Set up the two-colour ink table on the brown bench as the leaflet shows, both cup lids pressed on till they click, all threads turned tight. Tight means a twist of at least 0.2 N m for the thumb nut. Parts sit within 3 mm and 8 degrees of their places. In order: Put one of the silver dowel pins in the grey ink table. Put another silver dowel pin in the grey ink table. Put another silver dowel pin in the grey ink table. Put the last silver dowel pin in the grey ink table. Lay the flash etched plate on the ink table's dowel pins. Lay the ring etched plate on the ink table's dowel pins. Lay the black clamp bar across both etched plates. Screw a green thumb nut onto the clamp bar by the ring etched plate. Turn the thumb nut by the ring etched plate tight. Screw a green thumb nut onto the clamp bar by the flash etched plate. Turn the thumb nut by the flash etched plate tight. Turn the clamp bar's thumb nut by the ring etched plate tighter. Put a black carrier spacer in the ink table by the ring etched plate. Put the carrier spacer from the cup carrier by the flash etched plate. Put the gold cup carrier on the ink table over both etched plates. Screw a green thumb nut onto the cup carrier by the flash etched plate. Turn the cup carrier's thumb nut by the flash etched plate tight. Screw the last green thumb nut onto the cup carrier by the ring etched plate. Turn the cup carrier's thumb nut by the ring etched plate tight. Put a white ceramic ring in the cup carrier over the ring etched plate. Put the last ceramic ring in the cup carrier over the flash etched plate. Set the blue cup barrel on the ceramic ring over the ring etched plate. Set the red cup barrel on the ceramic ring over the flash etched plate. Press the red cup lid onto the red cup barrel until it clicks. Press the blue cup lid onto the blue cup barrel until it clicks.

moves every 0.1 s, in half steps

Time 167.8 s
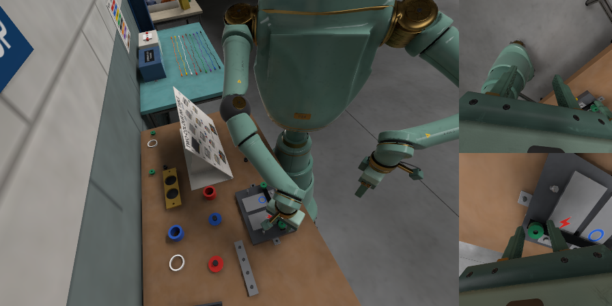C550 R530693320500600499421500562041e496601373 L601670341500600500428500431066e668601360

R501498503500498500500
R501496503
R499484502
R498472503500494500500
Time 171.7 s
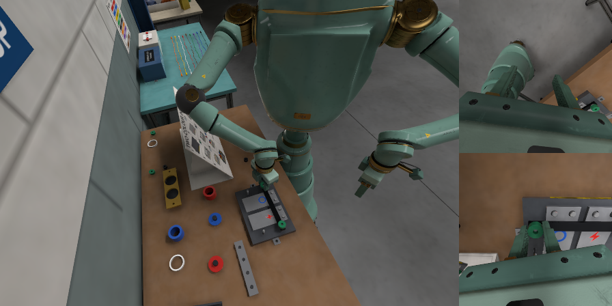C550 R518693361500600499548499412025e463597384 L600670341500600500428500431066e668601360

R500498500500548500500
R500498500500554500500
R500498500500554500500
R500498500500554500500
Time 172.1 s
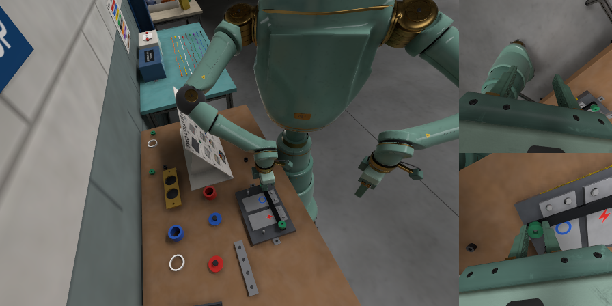C550 R518693361500600499511499401025e462598385 L600670341500600500428500431066e668601360

R500498500500554500500
R500498500500554500500
R500498500500546500500
R500498500500532500500
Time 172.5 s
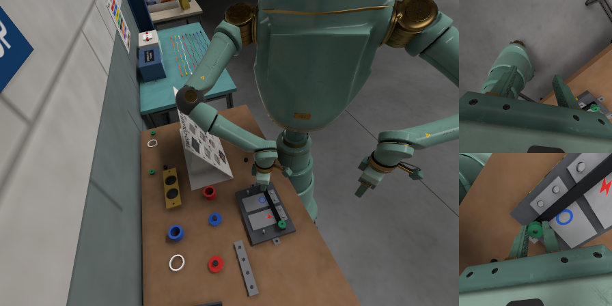C550 R518693361500600499473499404025e462599386 L600670341500600500428500431066e668601360

R500500500500520500500
R500500500500516500500
R500500500500518500500
R500500500500520500500
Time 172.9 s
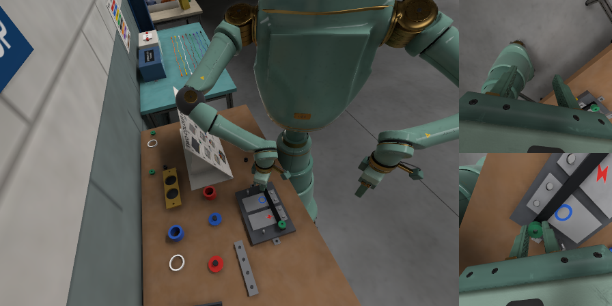C550 R518693361500600499460499409024e462600386 L600670341500600500428500431066e668601360

R500500500500520500500
R500500500500518500500
R500500500500518500500
R500500500500520500500
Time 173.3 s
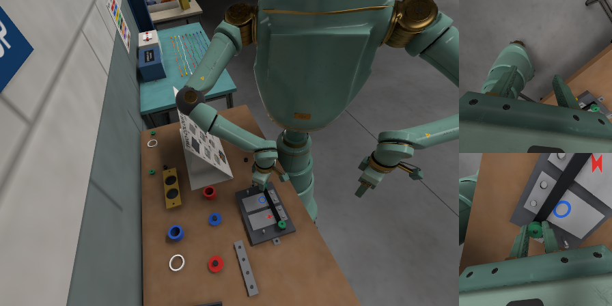C550 R518693361500600499448499415024e461600387 L600670341500600500428500431066e668601360

R500500500500520500500
R500500500500518500500
R500500500500520500500
R500500500500496500500
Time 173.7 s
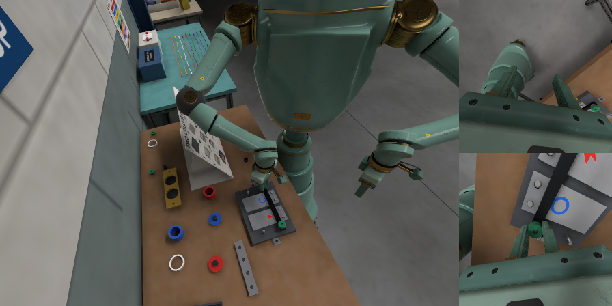C550 R518693361500600499437499423024e461601387 L600670341500600500428500431066e668601360

hold
hold
hold
hold
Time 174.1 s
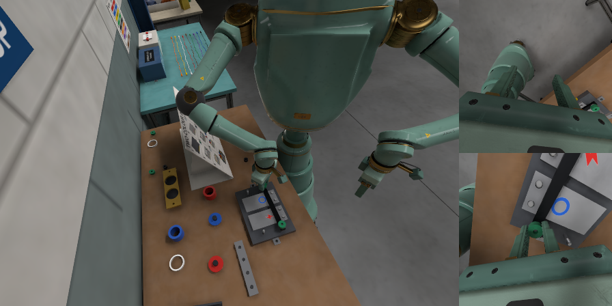C550 R518693361500600499440499420024e461601387 L600670341500600500428500431066e668601360

R500500500500498500513
hold
hold
hold
R501492503
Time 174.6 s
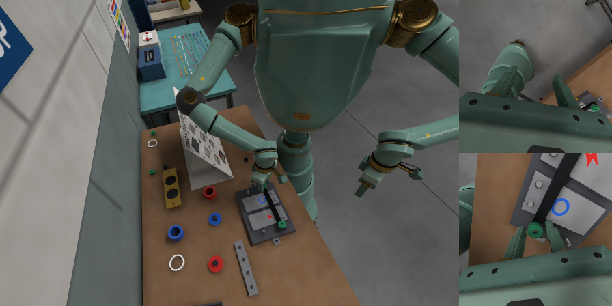C550 R518693361500600499441499419037e461601387 L600670341500600500428500431066e668601360

R499474502
R494462510500504500500
R487468536500516500500
R475482562500528500500
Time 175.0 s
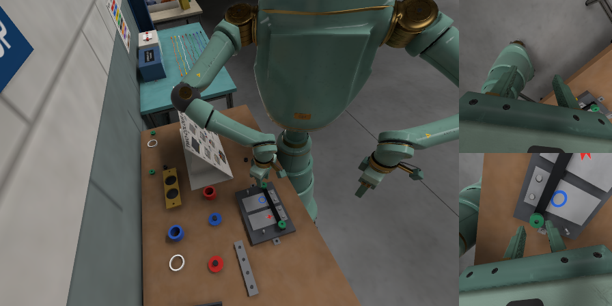C550 R517687365500600499437499423037e457597388 L601670341500600500428500431066e668601360

R469496576500532500500
R468508583500534500500
R469514581500534500500
R467516580502532501500
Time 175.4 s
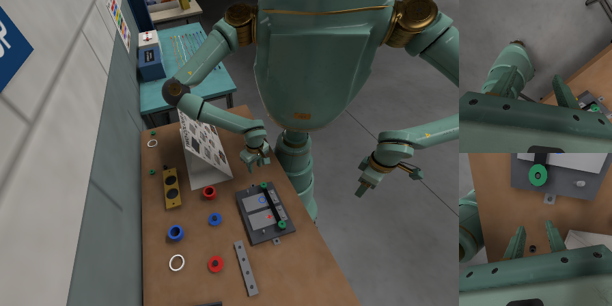C550 R510688382500600498419499441037e448599399 L600670341500600500428500431066e668601360

R469516581502532501500
R471518577500532500500
R474522568500528500500
R478524556500524500500
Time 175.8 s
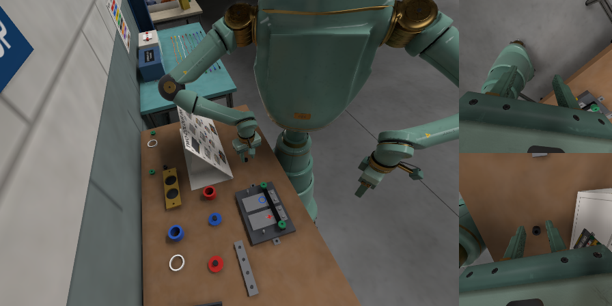C550 R504691397500600499409500459037e441602412 L600670341500600500428500431066e668601360

R487524536500518500500
R492518518500512500500
R496508507
R499502502
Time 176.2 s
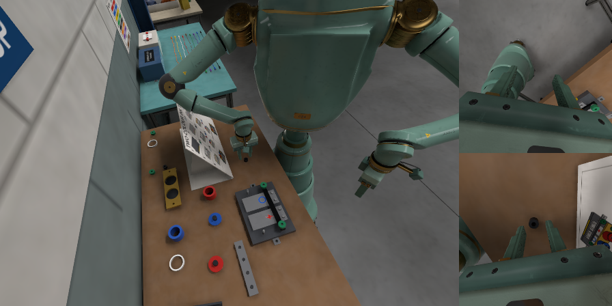C550 R501696404500600499404500471037e440604417 L600670341500600500428500431066e668601360

hold
hold
R504512500
R508522502
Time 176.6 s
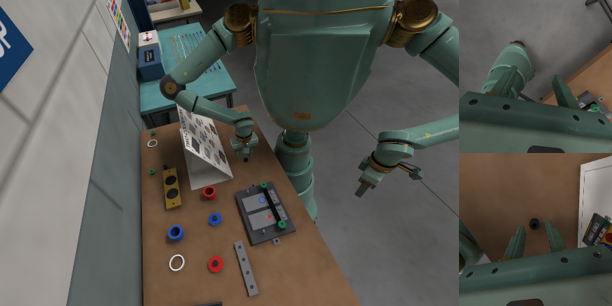C550 R501698404500600499404500471037e440605417 L600670341500600500428500431066e668601360

R505526503502502501500
R502524501
R500514500500500500500e506504494
R500504500e501498494
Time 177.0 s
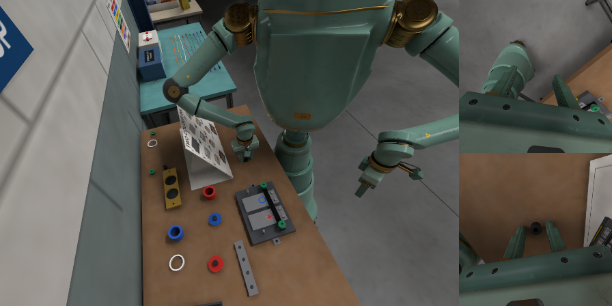C550 R502702404500600500404500471037e443608416 L600670341500600500428500431066e668601360

hold
hold
R500498500500500500463
hold
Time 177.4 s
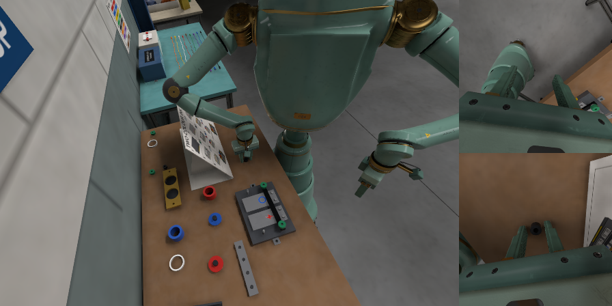C550 R502702404500600499404500471018e443607415 L600670341500600500428500431066e668601360

hold
hold
R499498502
R500484500
R501466494
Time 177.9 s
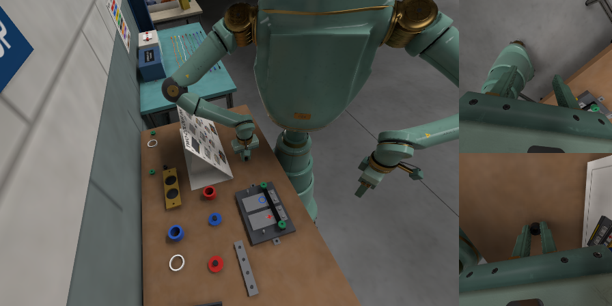C550 R502699404500600499404500471018e442607415 L600670341500600500428500431066e668601360

R501452478
R499444461
R499450436
R499462415
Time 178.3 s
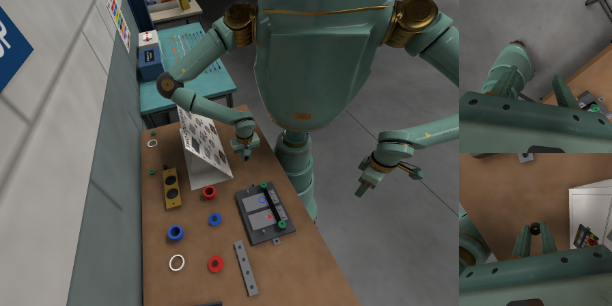C550 R502689395500600499404500471018e440600412 L600670341500600500428500431066e668601360

R500476406
R501486404e522478448
R502490402
R499492403
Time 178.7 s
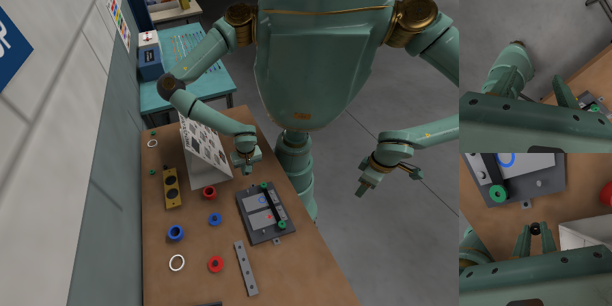C550 R502685374500600500404500471018e445596401 L600670341500600500428500431066e668601360

R500496413
R501502429
R500510450
R499514472
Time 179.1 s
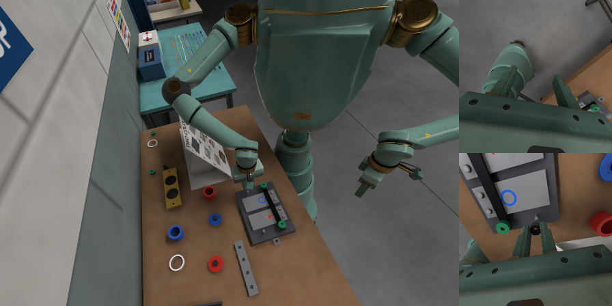C550 R502687357500600500404500471018e450596394 L600670341500600500428500431066e668601360

R500510488
hold
hold
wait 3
R500502500500502500500
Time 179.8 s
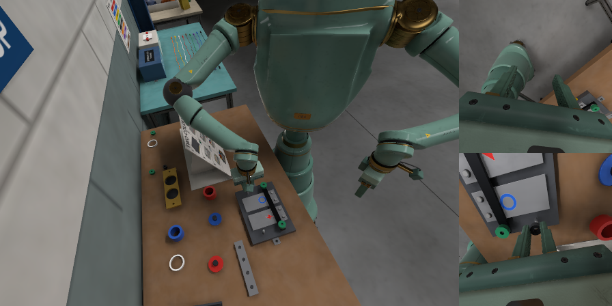C550 R502687356500600499404500471018e451596394 L600670341500600500428500431066e668601360

R498506499
R498506499
R499506502
R501508503
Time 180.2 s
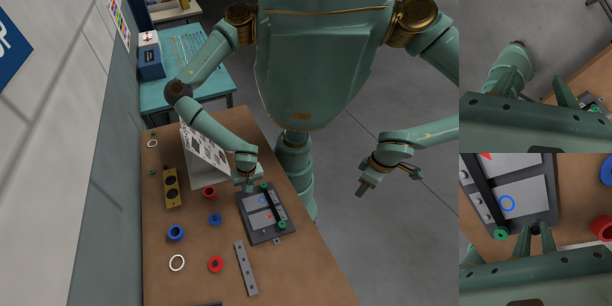C550 R501689356500600499404500472018e452597394 L600670341500600500428500431066e668601360

R500508500
R500508500
R500508500
R500510500
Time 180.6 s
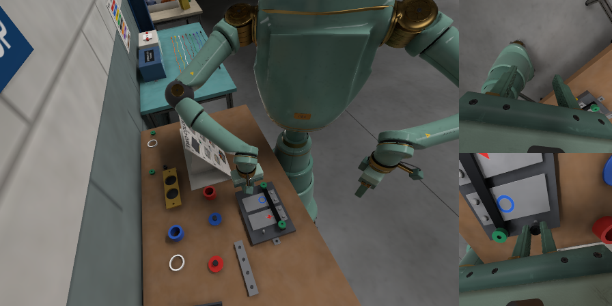C550 R501691356500600499404500472018e452599394 L600670341500600500428500431066e668601360

R500510500
R500510500
R500508500
R502508501
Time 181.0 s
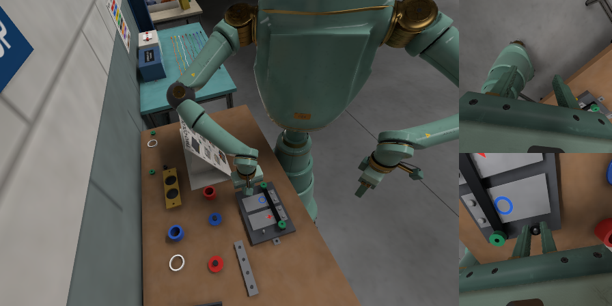C550 R501693356500600499404500472018e453600394 L600670341500600500428500431066e668601360

R502508501
R500510500
R500510500
R500508500
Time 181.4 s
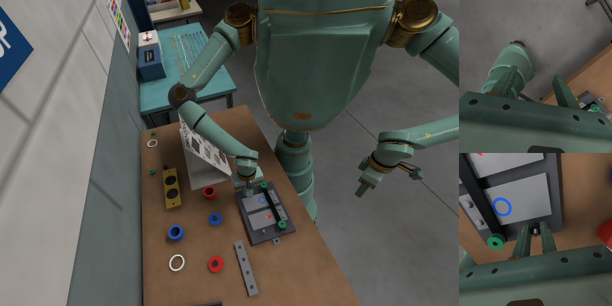C550 R501695356500600499404500472018e454601394 L600670341500600500428500431066e668601360

R500508500
R500510500
R500508500
hold
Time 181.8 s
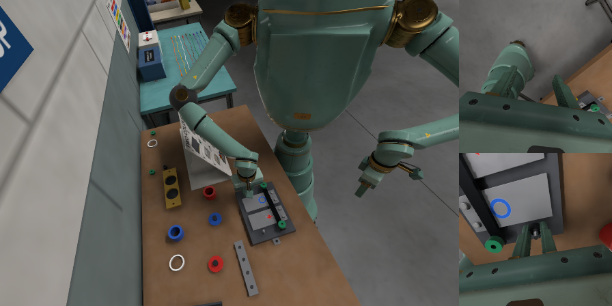C550 R501697356500600499404500472017e454602394 L600670341500600500428500431066e668601360

R499506502
hold
R500500500
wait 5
R500500500500500500516
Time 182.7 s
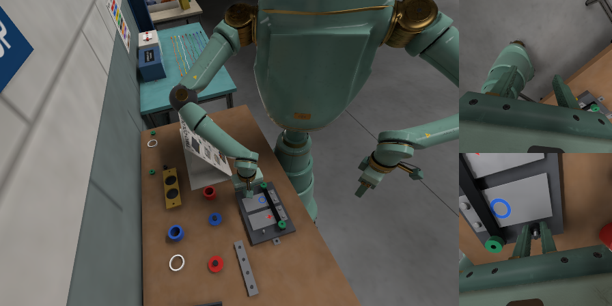C550 R501697356500600499404500472020e454602394 L600670341500600500428500431066e668601360

hold
R501500503
hold
R499494502
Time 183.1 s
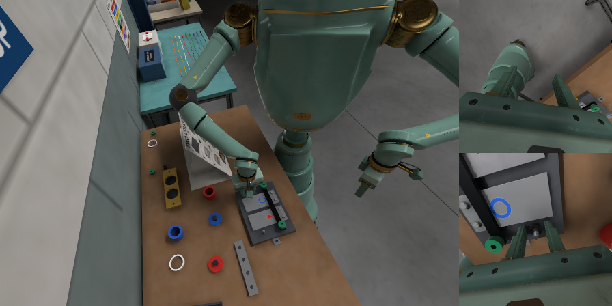C550 R502697356500600499404500472033e454602394 L600670341500600500428500431066e668601360

R498474499
R492452493500502500500
R472440480500506500500
R450436467500510500500
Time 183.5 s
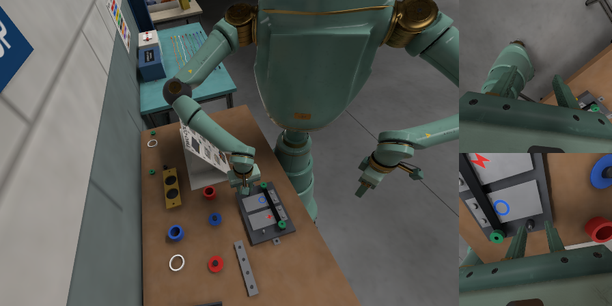C550 R499688354500600499403499474033e451597394 L601670341500600500428500431066e668601360

R433450456501510498500
R420464446502510501500
R413478442502510501500
R414486441500510500500
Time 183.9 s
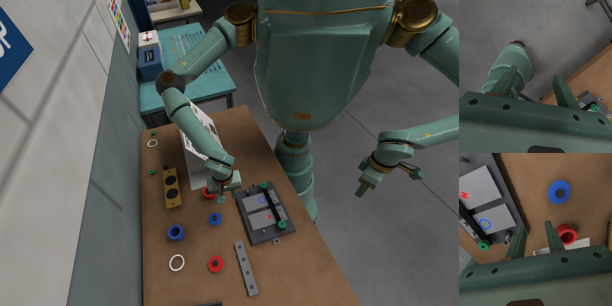C550 R482679343500600500402500482033e447591396 L600670341500600500428500431066e668601360

R411494441500510500500
R411498446500510500500
R406500455499512502500
R401500468497512501500
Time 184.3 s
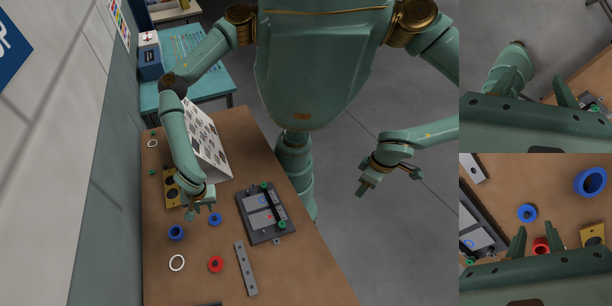C550 R462679331500600500401500490033e448592395 L600670341500600500428500431066e668601360

R400502490497510501500
R400506515499510502500
R406510541499510502500e473498533
R418510562499510502500e461492549
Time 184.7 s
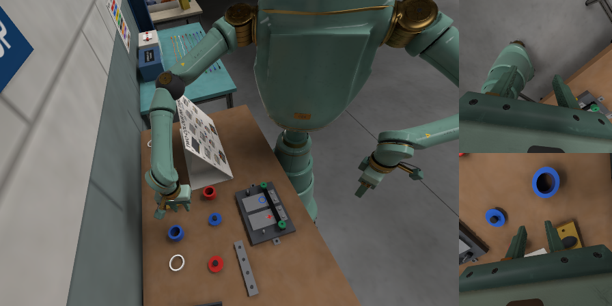C550 R438680335500600499400500499033e445593399 L600670341500600500428500431066e668601360

R433512579500510500500e454490566
R442512591500510500500
R451512596500510500500
R453512597500512500500
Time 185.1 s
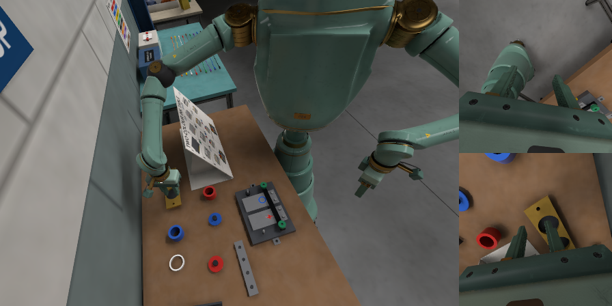C550 R426683355500600499400500506033e435590415 L600670341500600500428500431066e668601360

R456512595500512500500
R455512594500510500500
R455514594501510498500
R454514596501510498500
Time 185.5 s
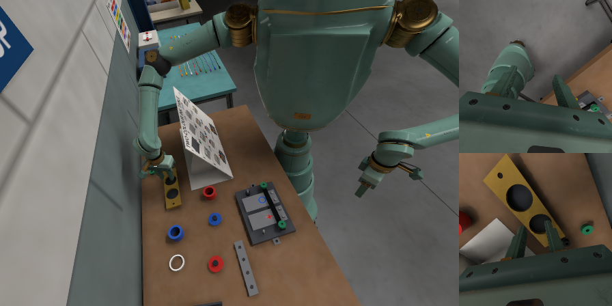C550 R417686373500600499401500514033e430588431 L600670341500600500428500431066e668601360

R454514596500510500500
R456518592500510500500
R460520583500510500500
R467520567500508500500
